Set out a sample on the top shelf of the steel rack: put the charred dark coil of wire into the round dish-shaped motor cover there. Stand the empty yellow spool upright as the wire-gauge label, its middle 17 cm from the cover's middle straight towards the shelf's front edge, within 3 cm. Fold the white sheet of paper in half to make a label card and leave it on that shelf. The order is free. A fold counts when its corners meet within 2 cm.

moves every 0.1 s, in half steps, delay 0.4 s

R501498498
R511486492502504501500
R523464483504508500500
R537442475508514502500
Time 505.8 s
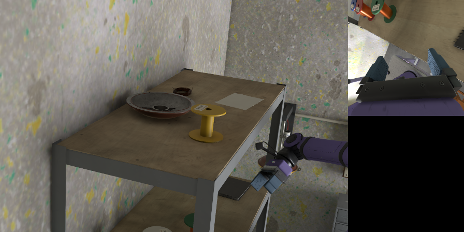C519 R584695647436563455475539589094e664645578

R547428469511520501500
R550418464512524502500
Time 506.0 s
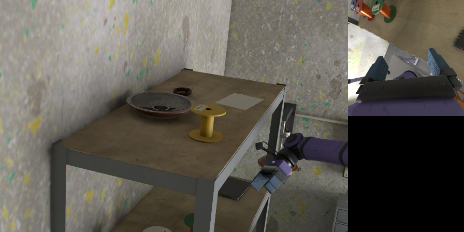C519 R585694646436563456476538589094e665645577

R547412464512524502500
R541408468512522502500
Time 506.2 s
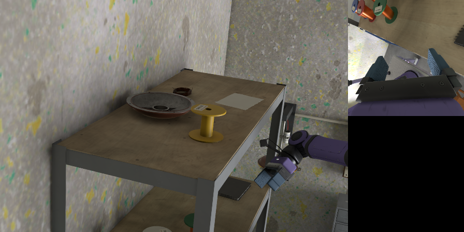C519 R587690645434563459479536591094e667647574

R533404473512522502500
R524400477510522503500
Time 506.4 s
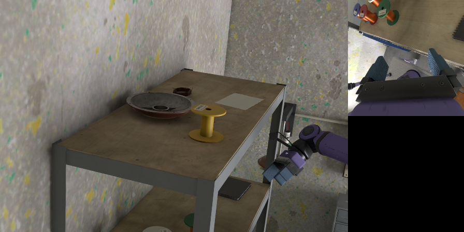C519 R593681641431565468486532594094e671650566

R513396480510520503500
R504396484510520503500
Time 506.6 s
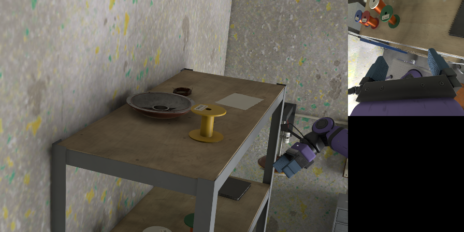C519 R599669637427565480497526596094e675657553

R498396487510520503500
R490396492511520501500
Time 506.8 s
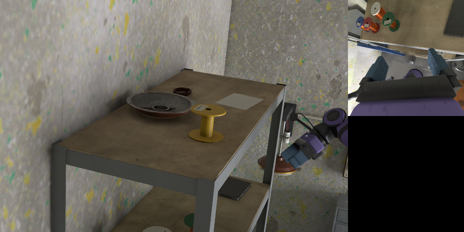C519 R601658634425565489505522597094e675660548

R481394497511520501500
R470398501510520503500
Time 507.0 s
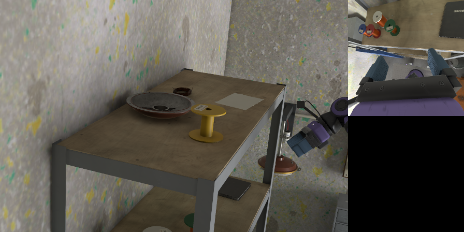C519 R602646632424565497512519597094e673660546

R459402504511520504500
R447410509511520504500
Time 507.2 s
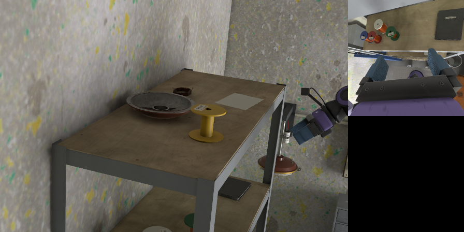C519 R601635631424565506520515597094e670659546

R435418514511522504500
R422432521510522503500
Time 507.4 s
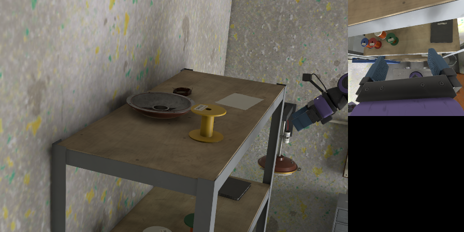C519 R598623631424564514527511596094e665657548

R410446526510520503500
R415462526510516503500
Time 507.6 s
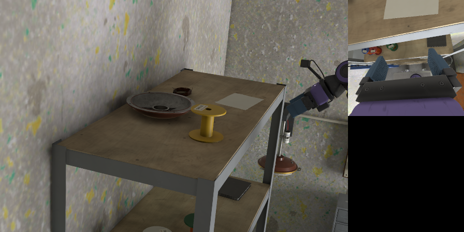C519 R592613632425562523535507594094e660654551

R431478521508512502500
R458490513505508503500
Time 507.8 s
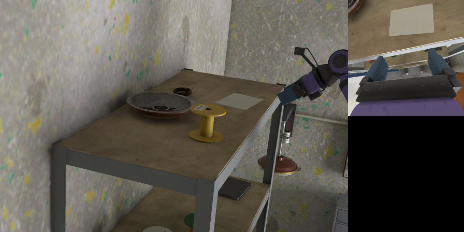C519 R587607633426561530541505591094e657653552

R483496506
hold
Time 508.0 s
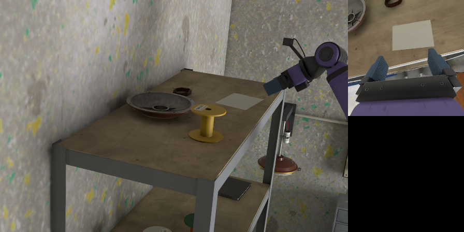C519 R574601636429559538548501588094e648649558

R504498500
hold
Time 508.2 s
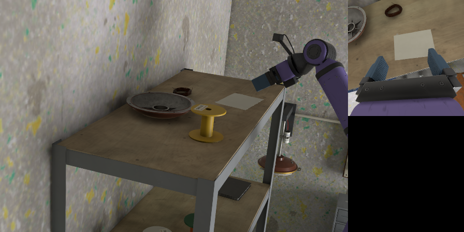C519 R570600638430558541551500586094e646648559

hold
hold
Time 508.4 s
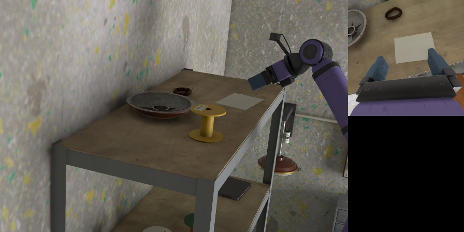C519 R569600638430557542551500586094e645648560

R505498498
hold
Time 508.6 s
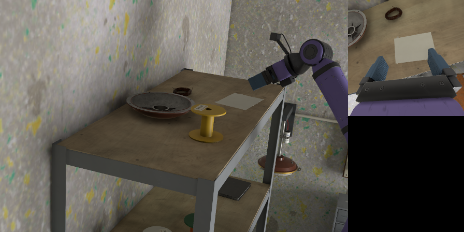C519 R569600638430557542551500586094e645648560

hold
R499500502
R490514515
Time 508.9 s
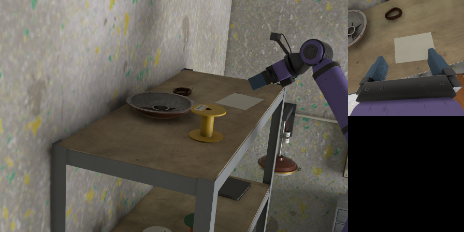C519 R569600638429557542551500586094e645648560

R477530533
R465544547
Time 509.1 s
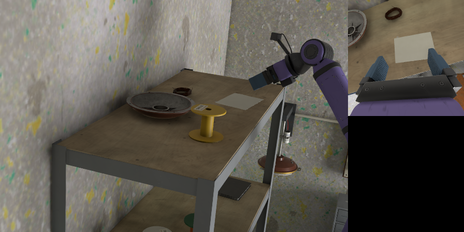C519 R569600638429557542551500586094e645648560

R459552553
R471552539
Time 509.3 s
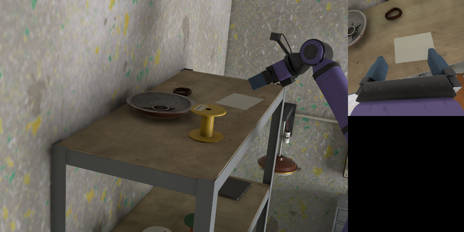C519 R568601639430557542551500586094e645648560

R487544520
R496526503
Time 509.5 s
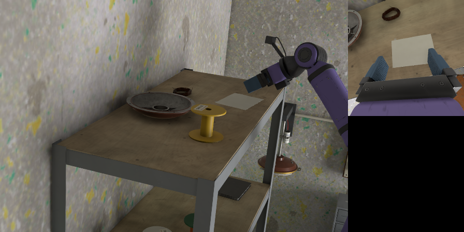C519 R564606645430557542551500586094e644648561

hold
R503498499
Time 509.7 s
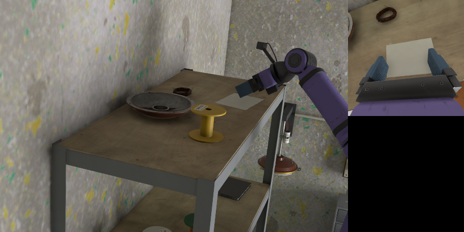C519 R560612650430557542551500586094e644647562

hold
hold
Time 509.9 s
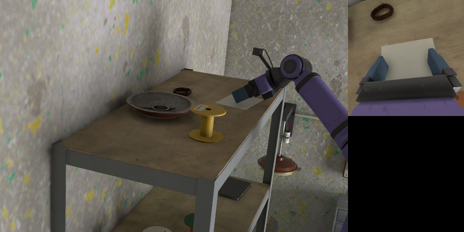C519 R559616650429557542551500586094e644648561

hold
hold
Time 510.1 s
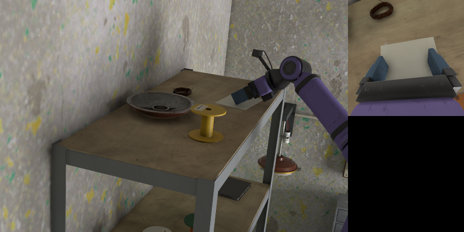C519 R559616650429557542551500586094e644648561

R503500499
R503502499
R504502497
R504502497
R503502499
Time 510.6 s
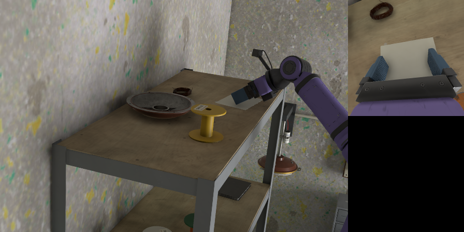C519 R559616651430557542551500586094e644648561

R503502499
hold
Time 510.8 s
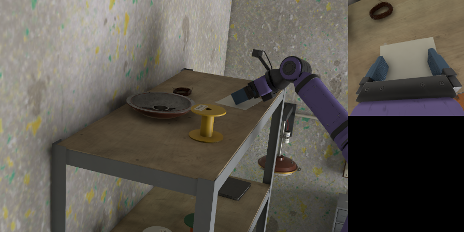C519 R559616651430557542551500586094e645648560

hold
R503502499499500497490
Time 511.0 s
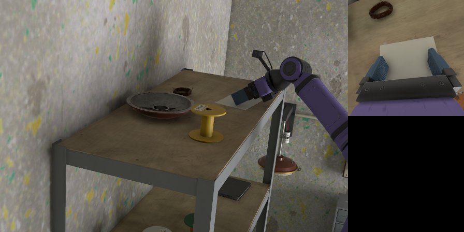C519 R559616650429557542551500586094e645648560

R503502499499500497490
R500502500500500500490
R500502500500500500490
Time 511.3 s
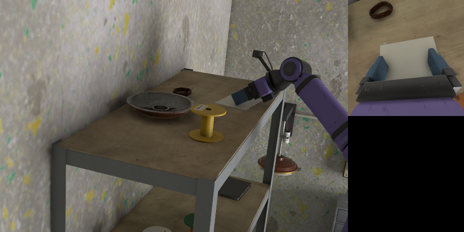C519 R559616650429557542551500586094e645648560

R503502499500500500490
R503502499500500500490
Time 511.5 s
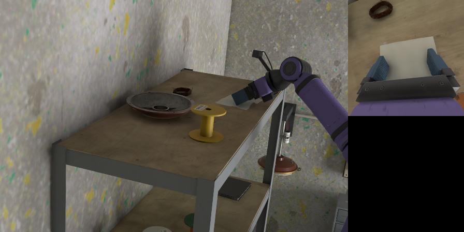C519 R559616650430557542551500586084e645648560

hold
R500502500500500500497
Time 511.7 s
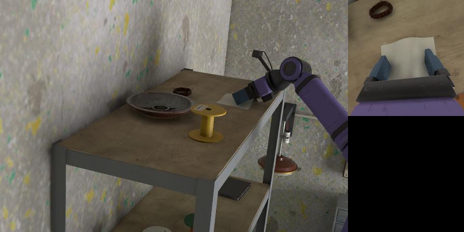C519 R559616650430557542551500586074e645648560

hold
hold
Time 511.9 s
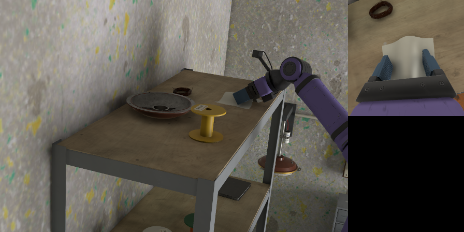C519 R559616650429557542552500586064e645648560

R503498499
R503476499
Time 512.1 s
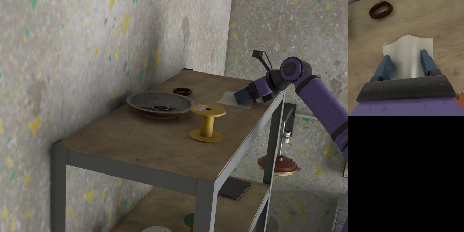C519 R559616650429557542552500586061e645648560

R503456499
R503468499
hold
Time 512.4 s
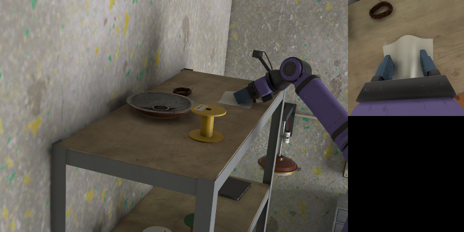C519 R559616650429557542552500586061e645648560

R503498499
R503498499
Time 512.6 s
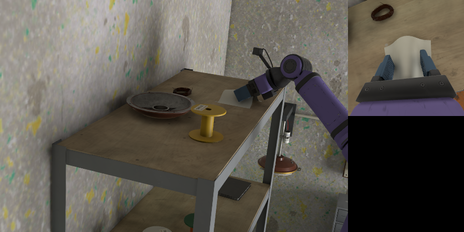C519 R559612650430557542552500586061e644647563

R503498499500500500490
R503498499500500500490
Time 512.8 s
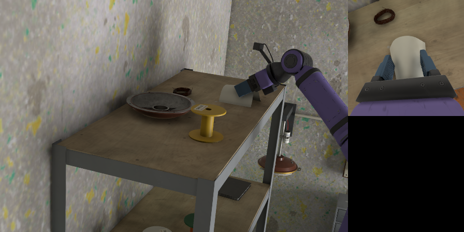C519 R559610650430557542552500586061e643647564

R503498499500500500490
R503498499500500500490
R503498499500500500490
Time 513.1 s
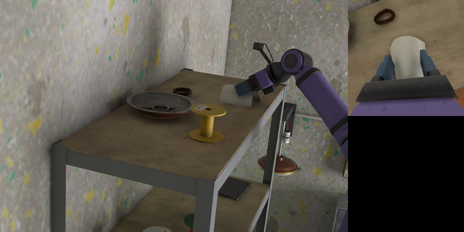C519 R559610651430557542551500586058e643647564

R503498499500500500490
R504500497500500500490
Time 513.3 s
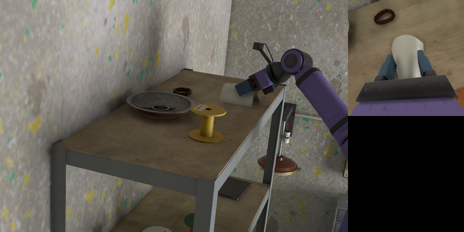C519 R559610651430557542552500586048e643647564

R502500497500500500490
R501498498500500500490
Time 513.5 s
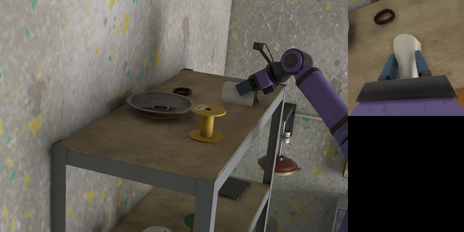C519 R559610651430557542552500586038e643647564

R503498499500500500490
R503498499500500500491
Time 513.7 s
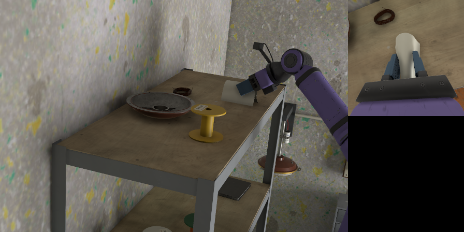C519 R559610651430557542552500586028e643647564

R503498499500500500494
hold
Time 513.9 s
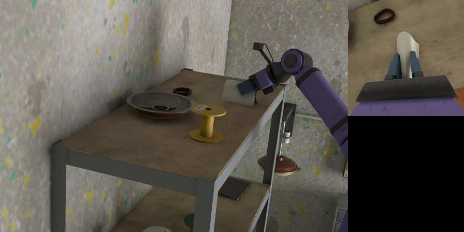C519 R559610650430557542552500586018e643647564

R504498497500500500495
hold
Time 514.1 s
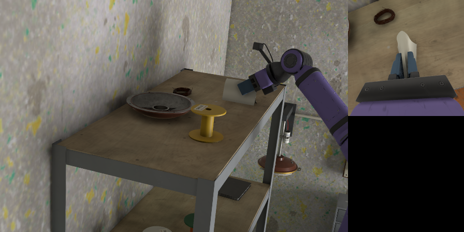C519 R559610650430557542551500586008e643647564

hold
hold
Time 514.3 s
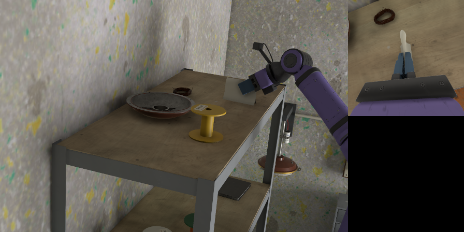C519 R559610651430557542552500586002e643647564

R503494499
R503492499
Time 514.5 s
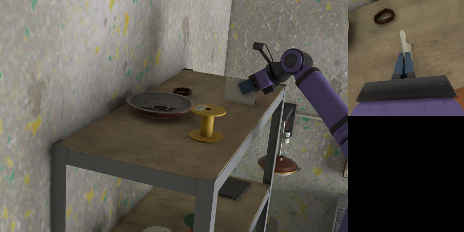C519 R559610650430557542551500586002e643647564

R503494499
hold
hold
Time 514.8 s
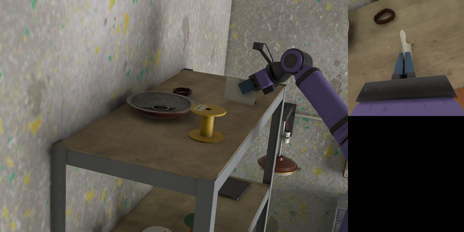C519 R559610650430557542551500586002e643647564

R503498499500500500540
R503498499500500500540
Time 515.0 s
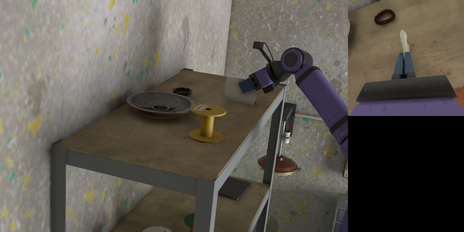C519 R559609651430558542551500586002e643646564

R503498499500500500540
R503498499500500500520
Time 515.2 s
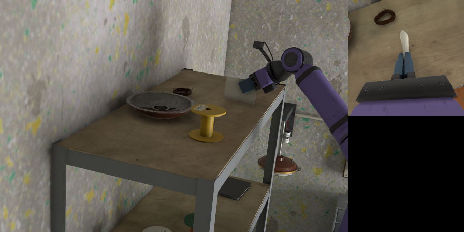C519 R559609651430558542551500586002e643646564

hold
hold
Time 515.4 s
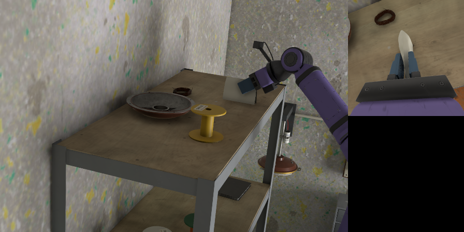C519 R559609651430558542551500586025e643646565

R501496498498500499500
R496476500493500487500
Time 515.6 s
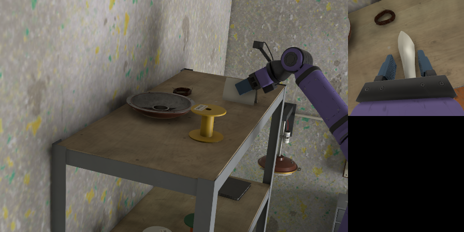C519 R559609651430558542551500586056e643646565

R490458506486500476500
R480464516487500479500
R469482524492500489500
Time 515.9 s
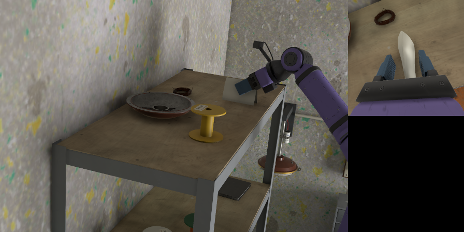C519 R559609651430558542551500586056e643646565

R462500523
R466512520
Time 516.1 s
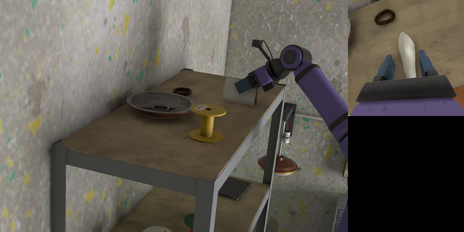C519 R558606651434564540551500586056e639643574

R481510510
hold
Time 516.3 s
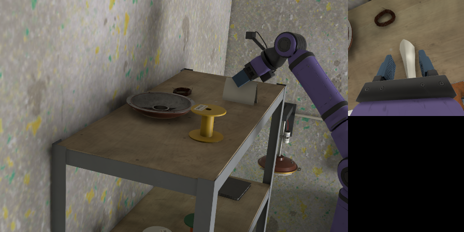C519 R555603653439570537551500586056e637642583

hold
hold
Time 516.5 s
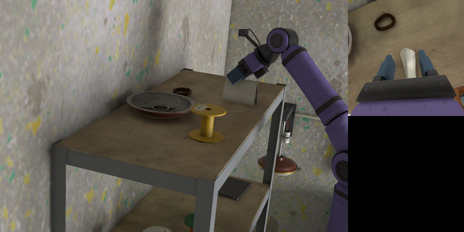C519 R551604656439571536552500586056e636641587

R501498498500500500460
R501498498500500500460
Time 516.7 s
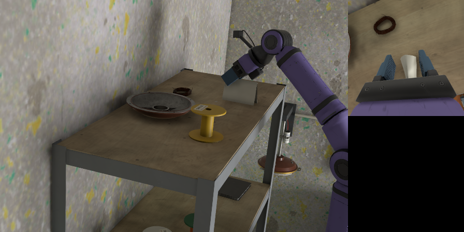C519 R549605657439571536551500586056e635641587

R503498499500500500460
R504498497500500500469
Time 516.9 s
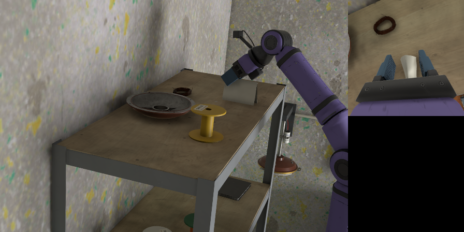C519 R549605657439571536551500586056e636641587

hold
hold
